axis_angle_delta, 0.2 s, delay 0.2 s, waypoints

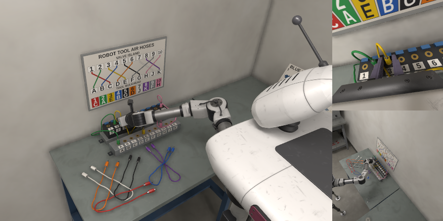R 953 173 108, 82 11 -56, 13 -99 -1, 24. Base. Camera -142 542 1025, 69 -41 -60, -47 -88 6

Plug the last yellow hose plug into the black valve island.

position: -1.3 -0.4 2.0; rotation: 0.13 0.99 0.02 0.2
base: 0.0 0.0 0.0
